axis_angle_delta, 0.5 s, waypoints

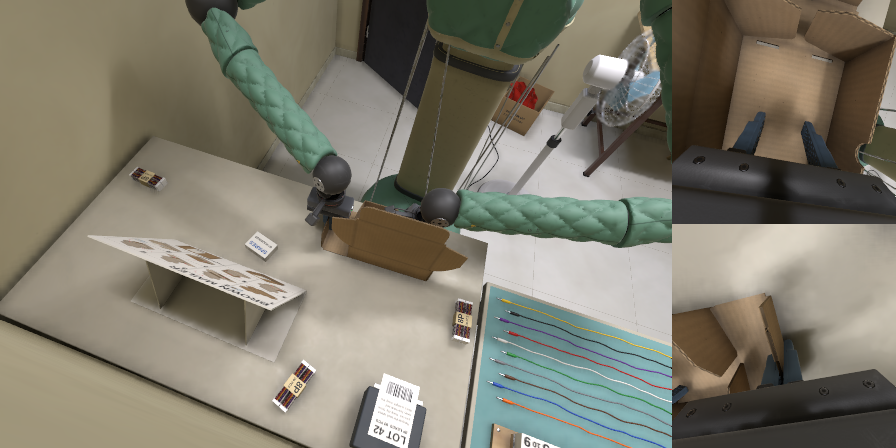R 626 -164 817, 0 1 -100, 16 -99 -1, 2. L 593 11 817, 5 -34 -94, -99 -15 0, 51. Base. Camera 1101 49 1641, -50 -20 -84, -45 89 5

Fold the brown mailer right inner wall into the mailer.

right position: -0.1 0.9 3.1; rotation: -0.94 -0.33 -0.03 0.8; gripper: 0.0
left position: 0.0 0.0 -0.9; rotation: 0.94 -0.19 0.29 0.4
base: 0.0 0.0 0.0
